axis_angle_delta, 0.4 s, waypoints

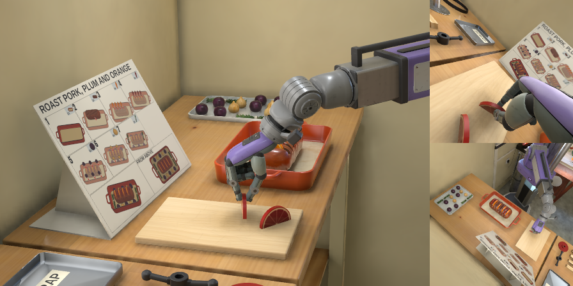R 454 533 65, 0 0 -100, 87 49 0, 0, tips 15 39 122, 16 58 121, 7 34 77, -8 29 69, -17 31 60. Base. Camera -222 1684 648, 51 -79 -33, -84 -54 -2

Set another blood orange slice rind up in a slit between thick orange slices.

position: 2.4 -7.9 4.4; rotation: 0.00 0.00 -1.00 25.2; thumb: 0.1 0.6 -0.2; index: 0.1 -0.5 -0.1; middle: 0.0 0.0 -0.4; ring: 0.0 0.0 -0.3; little: 0.1 0.0 0.0
base: 0.0 0.0 0.0
